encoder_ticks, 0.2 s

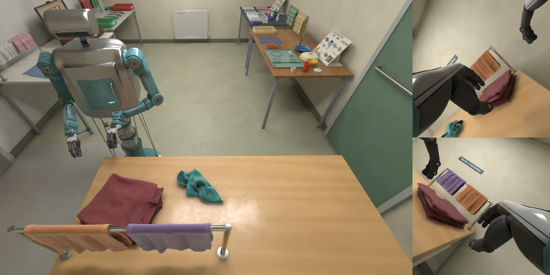R joints -20 17 -17 112 -36 -4 45, 403 -137 932, 67 23 -70, 66 23 71, 44, tips 15 17 124, 21 76 125, 4 76 125. L joints -6 15 -58 107 -81 -62 86, 359 55 932, 70 3 -71, -71 -4 -70, 45, tips 15 -17 124, 21 -77 125, 4 -77 125. Torso joints 424. Base. Camera 1179 544 1793, -69 7 -72, 11 99 -1
1822,2243,1852,3327,1638,2000,2558,44,15,17,124,21,76,125,4,76,125,1975,2223,1389,3270,1126,1339,3030,45,15,-17,124,21,-77,125,4,-77,125,424,0,0,2048

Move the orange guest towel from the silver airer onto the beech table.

1822,2245,1854,3326,1640,2002,2559,44,15,17,124,21,76,125,4,76,125,1976,2220,1388,3268,1126,1339,3028,45,15,-17,124,21,-77,125,4,-77,125,424,0,10,2038
